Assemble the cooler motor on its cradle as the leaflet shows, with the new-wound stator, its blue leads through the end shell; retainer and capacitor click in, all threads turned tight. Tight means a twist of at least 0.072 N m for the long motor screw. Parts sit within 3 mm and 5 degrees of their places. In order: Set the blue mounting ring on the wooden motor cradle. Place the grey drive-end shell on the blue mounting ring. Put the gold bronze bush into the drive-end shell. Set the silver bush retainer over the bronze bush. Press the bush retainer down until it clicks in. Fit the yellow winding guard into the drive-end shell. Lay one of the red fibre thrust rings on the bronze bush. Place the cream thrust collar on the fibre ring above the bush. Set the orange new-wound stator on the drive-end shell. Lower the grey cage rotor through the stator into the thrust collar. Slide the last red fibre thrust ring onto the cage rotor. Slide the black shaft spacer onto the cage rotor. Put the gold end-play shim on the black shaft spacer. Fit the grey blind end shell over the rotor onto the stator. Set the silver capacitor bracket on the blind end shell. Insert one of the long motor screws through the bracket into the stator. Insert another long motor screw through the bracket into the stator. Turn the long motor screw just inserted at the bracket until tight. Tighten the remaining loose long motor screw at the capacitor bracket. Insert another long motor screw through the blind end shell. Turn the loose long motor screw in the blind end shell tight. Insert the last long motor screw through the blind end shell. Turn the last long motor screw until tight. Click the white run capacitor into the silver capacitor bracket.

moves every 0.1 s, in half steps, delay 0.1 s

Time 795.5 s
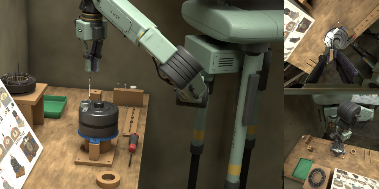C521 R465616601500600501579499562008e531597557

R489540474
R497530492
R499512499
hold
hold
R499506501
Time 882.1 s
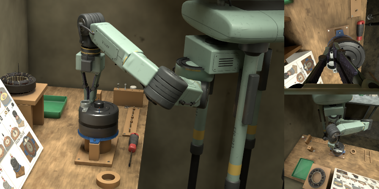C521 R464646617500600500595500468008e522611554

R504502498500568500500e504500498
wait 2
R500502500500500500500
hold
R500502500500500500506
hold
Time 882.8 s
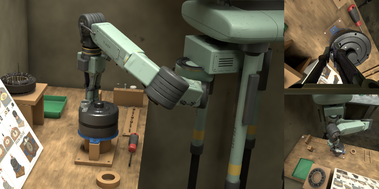C521 R465646617500600500575500434008e523611553

hold
hold
R500500500500496500500
R499502501500464500500
R496502502500424500500
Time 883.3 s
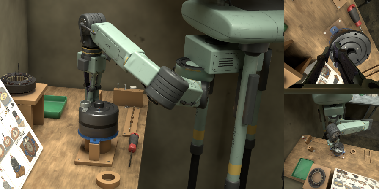C521 R465646617500600500575500434013e523611553

R496502502500402500500
R496502502501398499500e513470509
R494502500500396500500e504488504
R493502499501396501500e500496503
R493502499501396501500e497504500
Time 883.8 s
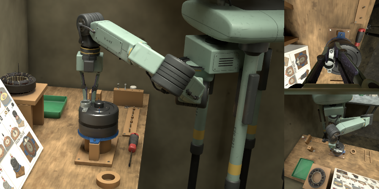C521 R463646617500600500599500511014e527603556

R494502497500396500500e497502500
R496502496500398500500e501498501
R496502496500400500500e501500499
R497502494500400500500e500504497
R498502493500402500500e503504497
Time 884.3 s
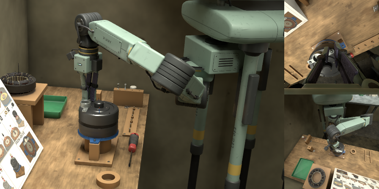C521 R462646617500600500548500588014e526602556

R501502496500432500500
R501502499500472500500
hold
hold
R500502500500502500493
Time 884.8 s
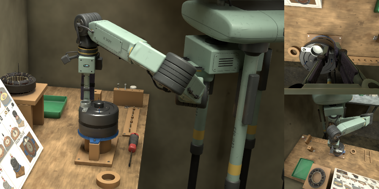C521 R462646616500600500500500600014e527602556

hold
hold
R500502500
R500502500500512500500
R500502503500550500497
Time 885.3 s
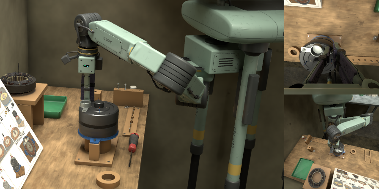C521 R462646616500600500501500600008e527602556

R500502506500588500500
R503502506500604500500
R503502506500604500500e479534494
R504502504500602500500e490520496
R504502504500604500500e499504499
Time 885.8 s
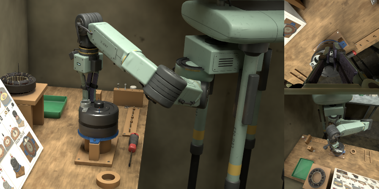C521 R462646617500600500573500569008e522611554

R506502503501604499500e508492500
R506502503501604499500e501502499
R506502500500602500500e503504497
R506502500500604500500e503504497
R506502500500602500500e504502498
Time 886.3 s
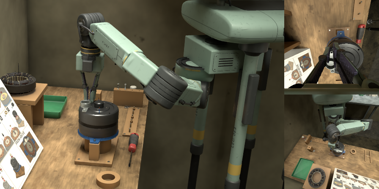C521 R464646617500600500598500480008e522611554

R504502498500590500500e511492500
R503502500500550500500e511488500
R501502499500518500500
hold
R500502500
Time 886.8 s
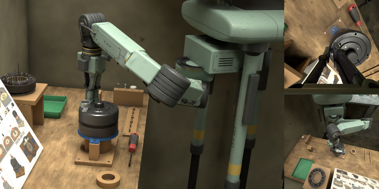C521 R465646617500600500575500433008e524610553

R500502500500500500506
hold
hold
hold
R500502500501486499500
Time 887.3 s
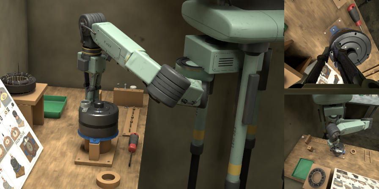C521 R465646617499600500574500433012e524610553

R497502503501448499500
R494502503500414500500
R494502503500398500500e516466512
R496502502500396500500e509480508
R494502500500394500500e502492504
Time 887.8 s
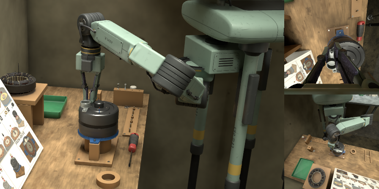C521 R464646617500600500599500489014e527603556

R493502499500396500500e494506497
R493502499501398501500e500500500
R494502497501398501500e500500500
R496502496500398500500e496510496
R496502496500396500500e500500500
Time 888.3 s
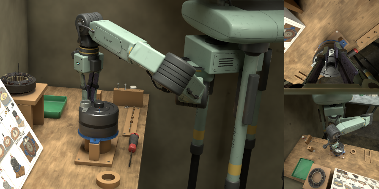C521 R462646617500600500566500575014e527602556

R497502494500398500500e504500498
R500502494500412500500
R501502496500450500500
R501502499500484500500
hold
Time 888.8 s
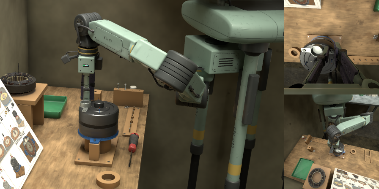C521 R462646616500600500501500600014e528600557

hold
R500502500500502500493
hold
hold
hold
R500502500
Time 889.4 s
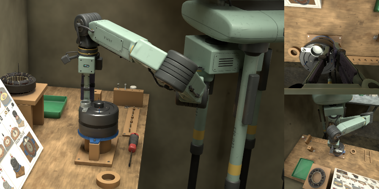C521 R462646616500600500501500600008e528600557

hold
R500502500500512500500
R500502503500550500500
R502502504500588500500e468552484
R503502506500604500500
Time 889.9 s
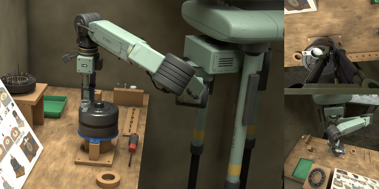C521 R462646616500600500524500597008e527602556

R503502506500604500500e474542490
R504502504500602500500e487522496
R504502504500604500500e500506497
R506502503501606499500e500508497
R507502501501604499500e503504497
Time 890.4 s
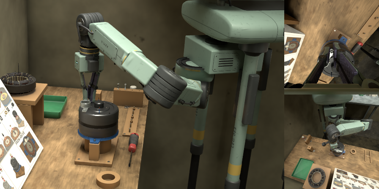C521 R463646617500600500593500536008e522611554

R506502500500604500500e508494500
R506502500500602500500e504500498
R506502497500602500500e504502498
R504502498500590500500
R503502500500550500500
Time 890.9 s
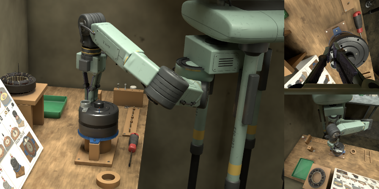C521 R464646617500600500583500445008e523611553

hold
R500502500
hold
R500502500500500500506
hold
hold
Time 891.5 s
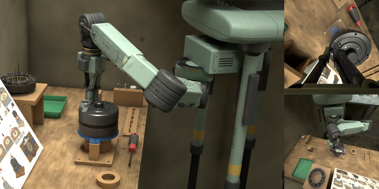C521 R465646617499600500575500433008e522613553

hold
R500502500500486497500
R499502501501448499500e517466508
R494502503500414500500
R494502503500400500500
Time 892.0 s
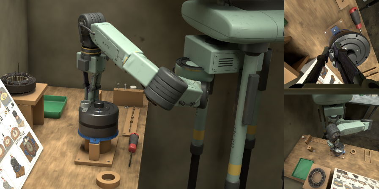C521 R464646617500600500585500447013e523610554

R496502502500396500500e516470509
R494502500500396500500e509484505
R493502499501396501500e501496501
R494502497501398501500e497508497
R496502496500398500500e500500500
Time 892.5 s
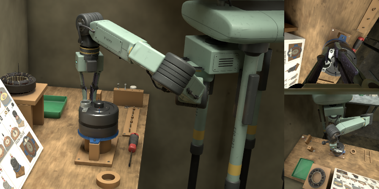C521 R463646617500600500593500538014e527602556

R496502496500396500500e500500500
R497502494500398500500e497508497
R497502494500398500500e504500498
R500504494500408500500e500506497
R500502497500448500500
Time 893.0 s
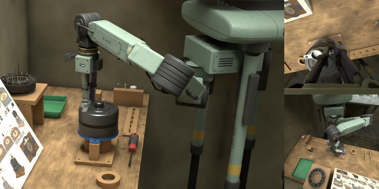C521 R462646616500600500522500598014e527602556

Re497508497
hold
hold
R500502500500502500493
hold
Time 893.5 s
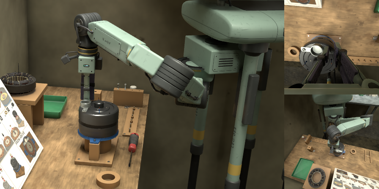C521 R462646616500600500499500600014e526604555

R500502500
R500502500
R500502500500512500500
R500502503500550500500
R502502504500588500500
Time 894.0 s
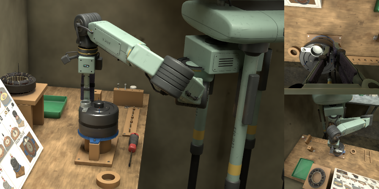C521 R462646616500600500502500600008e526604555

R503502506500602500500e476538491
R503502506500606500500e486524495
R504502504500604500500e499504499
R506502503500602500500e500506497
R506502503500602500500e503504497
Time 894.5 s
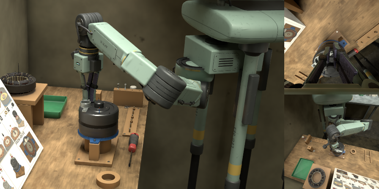C521 R462646617500600500579500561008e521611554

R507502501501602499500e508494500
R506502500501604499500e504500498
R506502500500602500500e504502498
R506502497500604500500e504504498
R506502497500590500500e504502498
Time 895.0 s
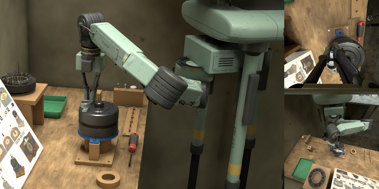C521 R464646617500600500596500471008e522611553

R503502497500554500500
hold
R500502500
hold
R500502500499498499506
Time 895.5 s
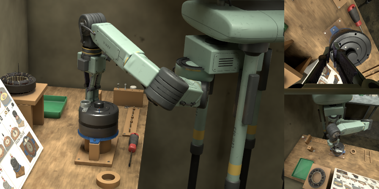C521 R465646617500600500575500433008e523612553

hold
R500502500500500500500
hold
R499502501501486499500
R497502503501448499500
